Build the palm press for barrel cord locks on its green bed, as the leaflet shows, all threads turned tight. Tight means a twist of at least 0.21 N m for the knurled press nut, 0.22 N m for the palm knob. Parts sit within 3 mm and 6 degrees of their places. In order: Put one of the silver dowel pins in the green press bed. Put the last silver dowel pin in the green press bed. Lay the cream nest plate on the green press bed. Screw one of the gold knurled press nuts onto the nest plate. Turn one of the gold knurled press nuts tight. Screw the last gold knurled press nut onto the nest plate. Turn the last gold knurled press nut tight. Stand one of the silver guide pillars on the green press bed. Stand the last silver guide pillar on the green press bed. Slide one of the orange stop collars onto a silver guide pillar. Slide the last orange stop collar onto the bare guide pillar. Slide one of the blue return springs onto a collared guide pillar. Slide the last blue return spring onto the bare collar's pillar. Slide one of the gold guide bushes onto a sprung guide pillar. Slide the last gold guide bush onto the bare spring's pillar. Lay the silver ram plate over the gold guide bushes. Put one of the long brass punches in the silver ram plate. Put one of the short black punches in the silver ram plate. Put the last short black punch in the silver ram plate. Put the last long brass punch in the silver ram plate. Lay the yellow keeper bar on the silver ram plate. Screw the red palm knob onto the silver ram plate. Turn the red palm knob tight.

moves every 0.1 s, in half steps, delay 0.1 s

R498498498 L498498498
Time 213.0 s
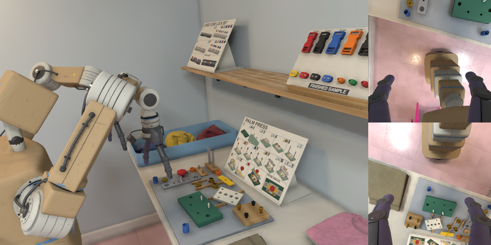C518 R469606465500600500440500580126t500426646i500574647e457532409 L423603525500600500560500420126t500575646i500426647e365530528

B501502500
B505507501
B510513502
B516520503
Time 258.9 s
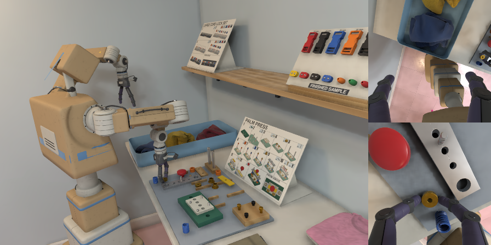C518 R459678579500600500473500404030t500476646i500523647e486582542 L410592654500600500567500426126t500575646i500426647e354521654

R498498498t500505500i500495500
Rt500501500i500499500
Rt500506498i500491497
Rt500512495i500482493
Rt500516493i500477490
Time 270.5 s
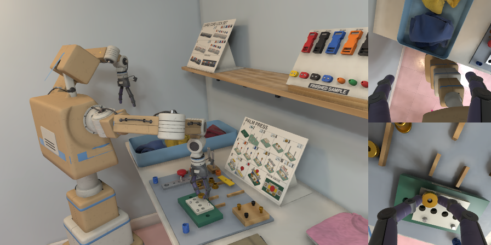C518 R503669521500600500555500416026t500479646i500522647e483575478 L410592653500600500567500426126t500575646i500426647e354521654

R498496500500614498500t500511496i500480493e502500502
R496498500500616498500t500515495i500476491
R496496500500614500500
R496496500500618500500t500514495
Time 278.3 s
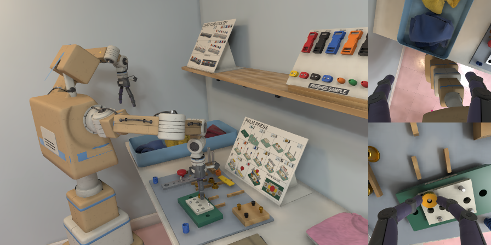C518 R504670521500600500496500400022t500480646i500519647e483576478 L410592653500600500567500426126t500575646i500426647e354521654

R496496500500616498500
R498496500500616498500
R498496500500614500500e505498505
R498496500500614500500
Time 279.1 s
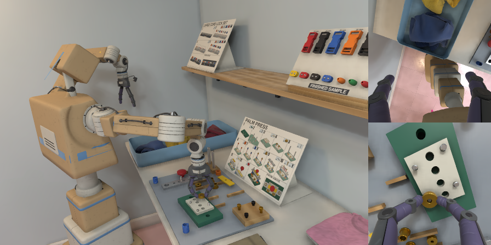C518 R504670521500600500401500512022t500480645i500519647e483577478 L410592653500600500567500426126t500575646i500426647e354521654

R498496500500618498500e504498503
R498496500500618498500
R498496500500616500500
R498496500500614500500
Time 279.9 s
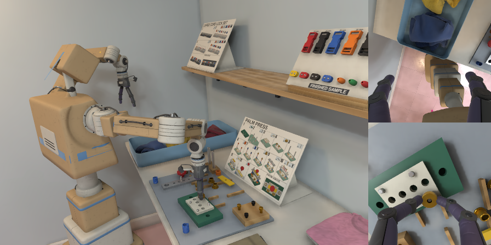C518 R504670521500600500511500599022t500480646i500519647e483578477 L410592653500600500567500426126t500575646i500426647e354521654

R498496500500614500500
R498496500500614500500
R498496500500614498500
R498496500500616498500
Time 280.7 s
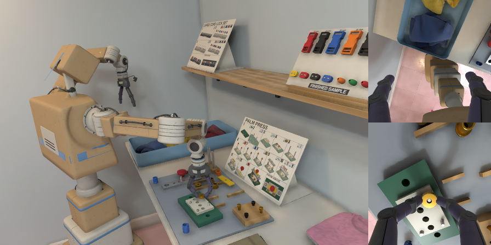C518 R504670521500600500600500491022t500480646i500519647e483578477 L410592654500600500567500426126t500575646i500426647e354521654

hold
Rt500511496i500482493
R496496500500498500500t500504499i500494498
R496496500500494500500t500499500i500501500
R498496500500486500500t500497500i500503500
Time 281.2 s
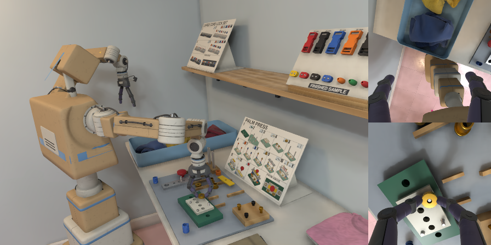C518 R504670521500600500600500491023t500480646i500519647e483578477 L410592653500600500567500426126t500575646i500426647e354521654

R498496500500454500500t500495500i500504500
R498496500500418500500t500493500i500507500
R498498498500396500500t500496500i500505500
R498498498500394500500
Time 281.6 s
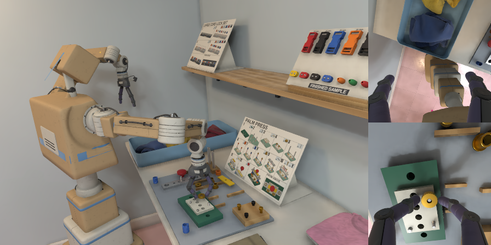C518 R504670521499600500595501532035t500473646i500525647e483578477 L410592654500600500567500426126t500575646i500426647e354521654

R496496500500394500500
R496496500500394500500
R498496500500394500500e505492505
R498498500500392500500
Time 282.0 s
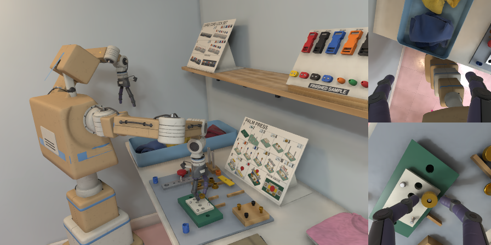C518 R504670521499600500546501589037t500473646i500527647e483579477 L410592653500600500567500426126t500575646i500426647e354521654

R498496500500394500500
R496496499500394500500
R496496500500394500500
R498496500500392500500
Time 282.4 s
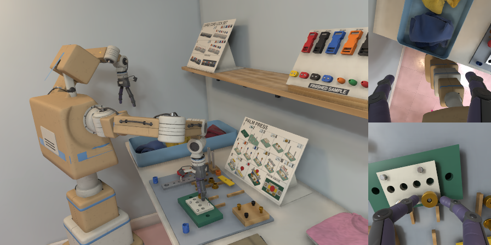C518 R504670521500600500472500596037t500473646i500527647e483578478 L410592653500600500567500426126t500575646i500426647e354521654

R498496500500392500500
R498496500500392500500e502494504
R496498500500394500500
R496496500500394500500
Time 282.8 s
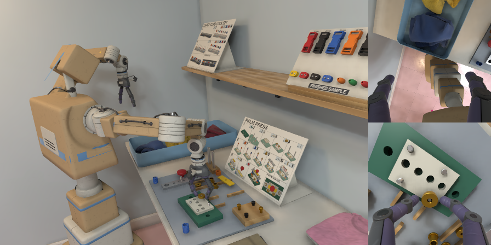C518 R504670521500600499413500549037t500473646i500527647e483577478 L410592653500600500567500426126t500575646i500426647e354521654

R496496500500394500500
R498496500500394500500
R498498498500392500500e502494504
R498498498502392500500
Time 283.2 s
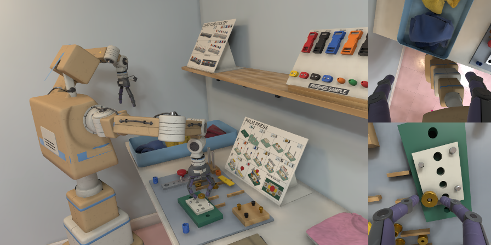C518 R504670521500600499403499475037t500473646i500527647e483577478 L410592653500600500567500426126t500575646i500426647e354521654

R498496500502394500500
R496496500500394498500
R498496500500394498500
R498496500500392500500
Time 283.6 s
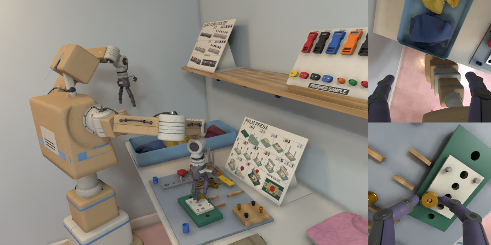C518 R504670521500600500448500415037t500473646i500527647e483576478 L410592653500600500567500426126t500575646i500426647e354521654

R498496500500394500500e504494503
R496496500500400500500
R496496500500436500500
hold
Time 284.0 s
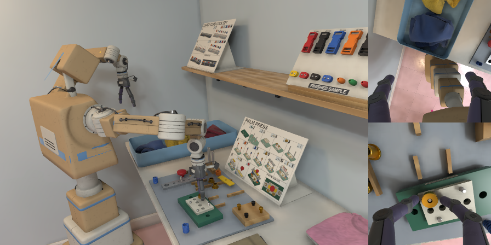C518 R504670521500600500517500401037t500473646i500527647e483576478 L410592653500600500567500426126t500575646i500426647e354521654

R498498500500496500500
hold
hold
Rt500504500i500494500
R498494498500502500500
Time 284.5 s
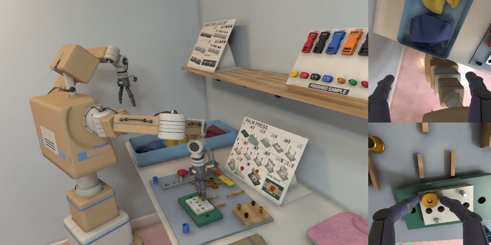C518 R504670521500600500522500402037t500473646i500527647e483576478 L410592653500600500567500426126t500575646i500426647e354521654

R498494498500504500500t500504500
R498496498500514500500t500504500i500494499
R496496500500550498500t500504500i500494499
R496496500500588498500t500501501i500494500
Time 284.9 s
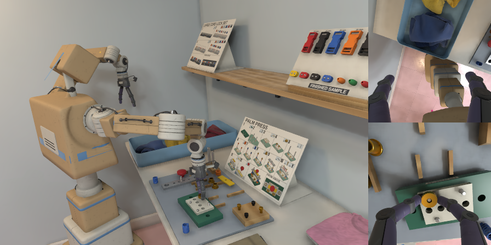C518 R504670520500600500517500402027t500477646i500521647e483576478 L410592653500600500567500426126t500575646i500426647e354521654

R498496500500610500500t500511496i500482493
R498498500500612500500t500524489i500465481e502498504
R498498500500614500500t500534481i500454468
R498496500500612498500t500532482i500455470
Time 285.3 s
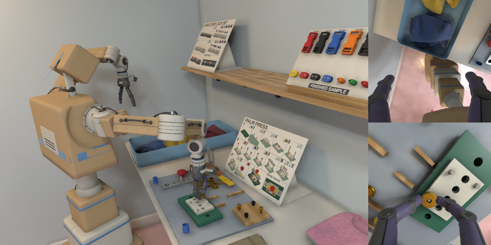C518 R504670520500600500441500419022t500480645i500518646e483576478 L410592653500600500567500426126t500575646i500426647e354521654

R498496500500614500500t500533482i500454469
R498496500500614500500
R498496500500612500500
R498496500500612498500e502496504 Le506504497
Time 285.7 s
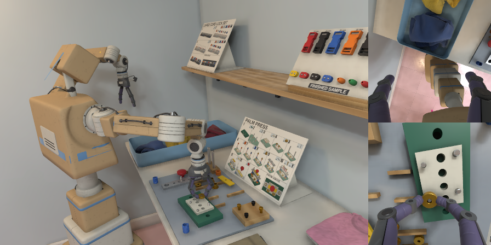C518 R504670520500600500401500487021t500481645i500518646e483577478 L410592653500600500567500426126t500575646i500426647e354521654

R498496500500614498500
R498494500500610500500
R498496500500614500500
R498496500500610500500
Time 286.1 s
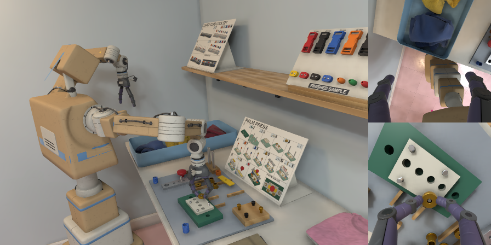C518 R504670521500600500422500563021t500481645i500518646e483577477 L410592653500600500567500426126t500575646i500426647e354521654

R498494500500584500500
R498496500500558500500
R498496500500544500500
R498494498498540498500
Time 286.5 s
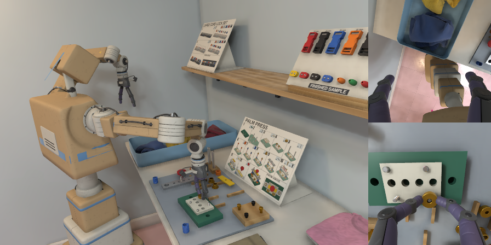C518 R504670521499600500467500595021t500481645i500518646e483578477 L410592653500600500567500426126t500575646i500426647e354521654

R498496498498542498500
R498496498500542500500
R498494498500542500500
R498496498500540500500
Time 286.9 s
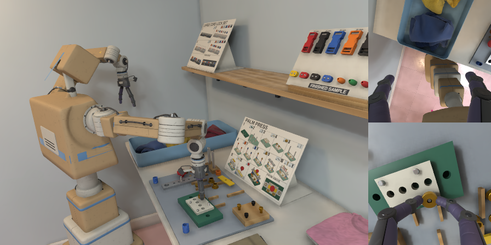C518 R504670521500600500497500600021t500481645i500518646e483578477 L410592654500600500567500426126t500575646i500426647e354521654

R498496500500540500500e505496505
R498494498500540500500
R498494498498542500500
R498496498498542500500
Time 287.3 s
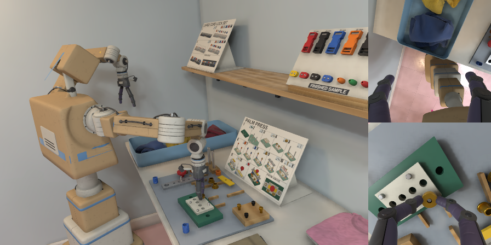C518 R504670521499600500526500596021t500481645i500518646e483578477 L410592653500600500567500426126t500575646i500426647e354521654

R498496498500540500500
R498494498500540498500
R498494498500542498500
R498496498498542500500
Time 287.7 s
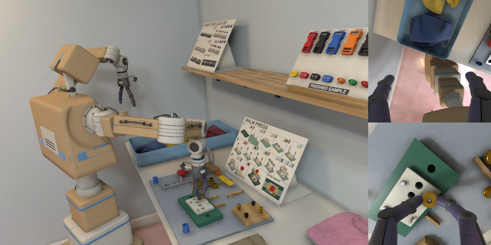C518 R504670521500600500550500587021t500481645i500518646e483578477 L410592653500600500567500426126t500575646i500426647e354521654

R498496498498540500500
R498494498500542500500
R498494498500542500500
R498496498500540500500
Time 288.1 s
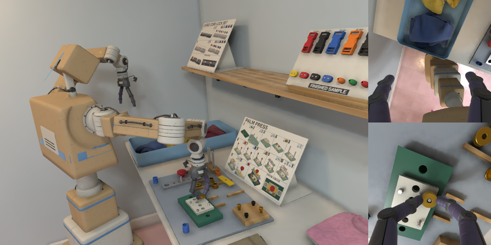C518 R504670521500600500573500568021t500481645i500518646e483579477 L410592654500600500567500426126t500575646i500426647e354521654

R498496498500532500500
R498494498500522500500
R498494498498516500500
R498496500500496500500
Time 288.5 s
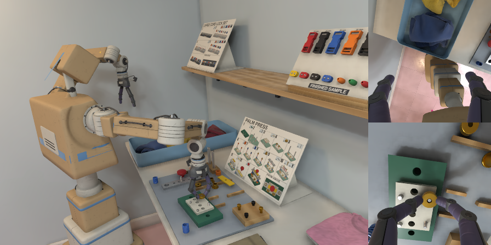C518 R504670521500600500587500549021t500481645i500518646e482579477 L410592653500600500567500426126t500575646i500426647e354521654

hold
hold
hold
hold
R498496500500508500500
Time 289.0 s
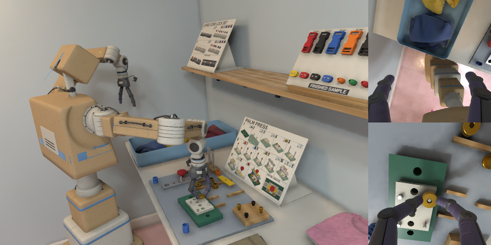C518 R504670521500600501586500552021t500481645i500518646e482579477 L410592653500600500567500426126t500575646i500426647e354521654

R498496500500516500500
R498496500500518500500
R498496500500518500500
hold
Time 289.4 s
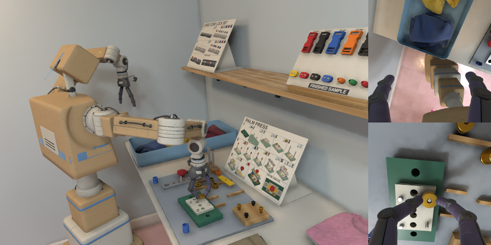C518 R504670521500600501589500545021t500481645i500518646e482579477 L410592653500600500567500426126t500575646i500426647e354521654

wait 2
Rt500517493i500474488
Rt500499500i500499500
Rt500498500i500502500
Rt500496500i500504500
Rt500493500i500509500
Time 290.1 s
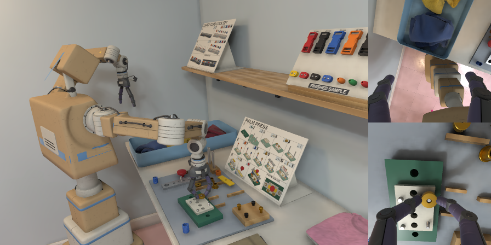C518 R504670521500600501591500541025t500478645i500520647e482579477 L410592653500600500567500426126t500575646i500426647e354521654

Rt500492500i500509500
Rt500496500i500506500
hold
R496494500
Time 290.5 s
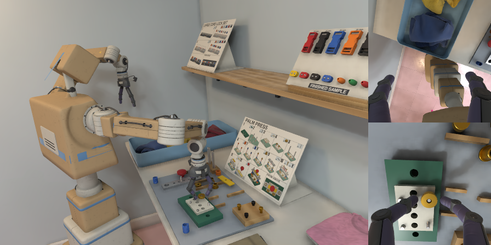C518 R504670521500600501591500541041t500470645i500528647e482579477 L410592653500600500567500426126t500575646i500426647e354521654

R496490499t500501501
R498482498
R498476500
R496472502500486500500
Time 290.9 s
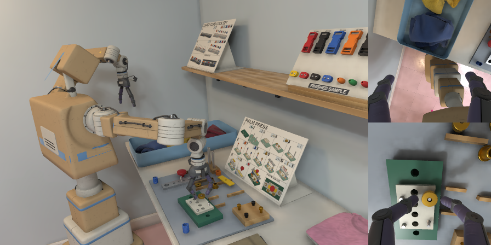C518 R504669521500600501591500540040t500472646i500528646e482579476 L410592653500600500567500426126t500575646i500426647e354521654

R496472502500458500500
R497472510500436498500
R497474523498426500500
R494480535498426500500e518480532
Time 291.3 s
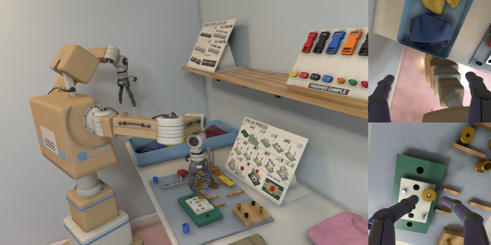C518 R504663522500600501578499563040t500472646i500528646e482578476 L410592653500600500567500426126t500575646i500426647e354521654

R495488541500428500500e517474540
R495494543500428500500e521478540
R493500541500428500500e517490542
R493502543500428500500e518496544
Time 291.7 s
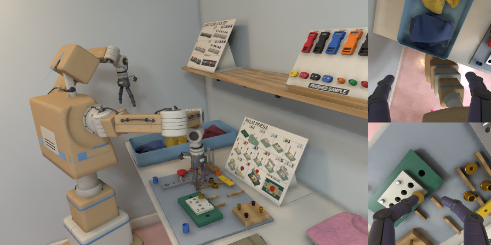C518 R503661529499600500536500593040t500472646i500528646e486574483 L410592654500600500567500426126t500575646i500426647e354521654

R495504543500426500500e517496542
R495506541500426500500e515496542
R495508541502426500500e513496541
R495508541500428500500
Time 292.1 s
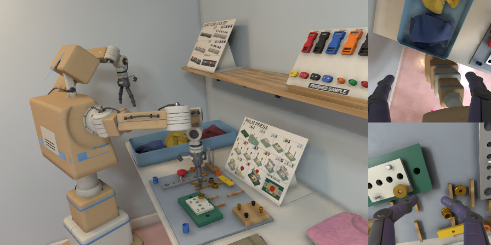C518 R503663538499600500484500599040t500472646i500528646e489573492 L410592654500600500567500426126t500575646i500426647e354521654

R495510541500430500500
R493512539500428500500
R493512539502426500500
R495510539502428498500
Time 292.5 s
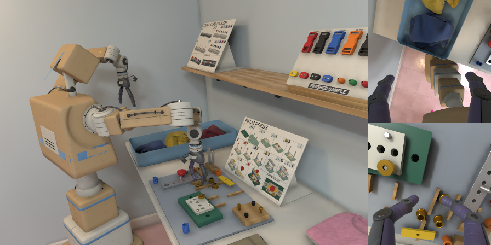C518 R502666547499600499436500577040t500472646i500528646e491572501 L410592654500600500567500426126t500575646i500426647e354521654

R495510539502428498500
R495512537500428500500
R496514529500426500500
R497510521500428500500
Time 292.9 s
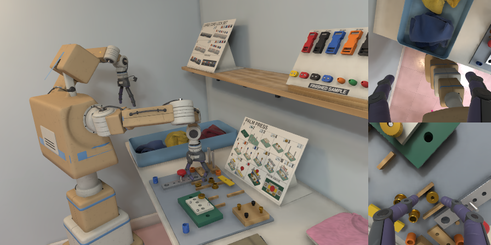C518 R501669555499600499406500534040t500472646i500528646e492573509 L410592653500600500567500426126t500575646i500426647e354521654

R497508510502428498500
R497504506502442498500
hold
R498496500500492500500
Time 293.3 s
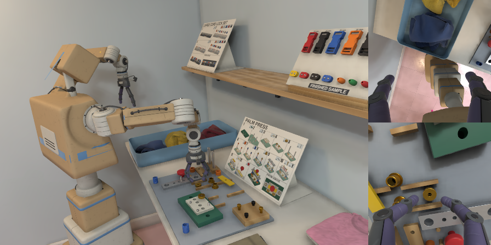C518 R501671558500600500401500490040t500472646i500528646e492574513 L410592654500600500567500426126t500575646i500426647e354521654

hold
hold
hold
R496502500500490500500
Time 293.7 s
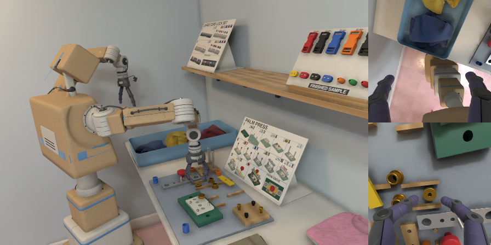C518 R501671558500600499402500482040t500472646i500528646e492574513 L410592654500600500567500426126t500575646i500426647e354521654

R496506500500478500500
R496510500500474500500
R496512500500474498500
R496518500500484498500
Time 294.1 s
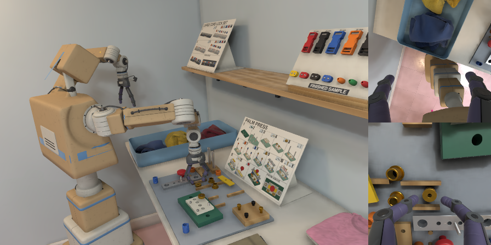C518 R501673558500600499404499471040t500472646i500528646e492574513 L410592654500600500567500426126t500575646i500426647e354521654

R498522500500494500500
R498518498
R498510498
hold
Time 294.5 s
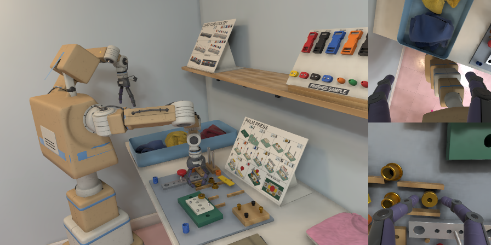C518 R501678558500600499407499464040t500472646i500528646e492577515 L410592654500600500567500426126t500575646i500426647e354521654

hold
hold
Rt500506500i500495500
hold
Rt500506500
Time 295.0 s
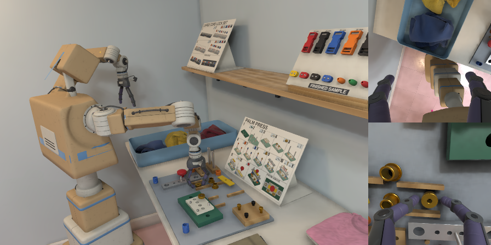C518 R501678558500600499407500464036t500475646i500527646e492577515 L410592654500600500567500426126t500575646i500426647e354521654

Rt500506500i500495500
Rt500506500i500495500
Rt500501499
Rt500503499i500497499
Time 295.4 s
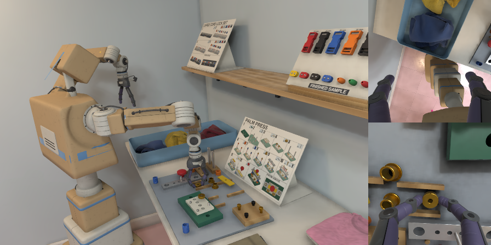C518 R501678558500600499407500464025t500480647i500522647e492577515 L410592654500600500567500426126t500575646i500426647e354521654

Rt500509497i500488496
Rt500515494i500481492
Rt500516493i500478491
R496490500t500516494i500477491
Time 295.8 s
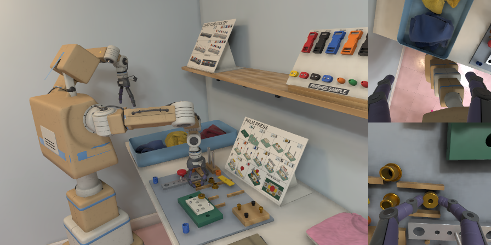C518 R501678558500600499407500464022t500482646i500521646e492577515 L410592653500600500567500426126t500575646i500426647e354521654

R496476500e500482504
R499462494500494500500
R500450482500482500500t500515494
R503446459500474500500
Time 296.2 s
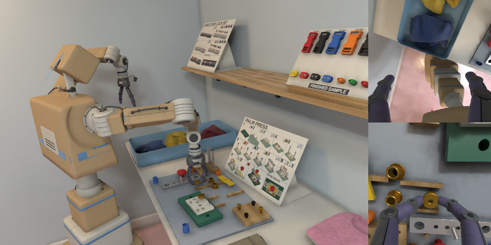C518 R501673557500600500408500461022t500482646i500521646e492574514 L410592654500600500567500426126t500575646i500426647e354521654

R509452430500470500500
R513460410500470500500
R514464402500470500500
R514472402498470500500
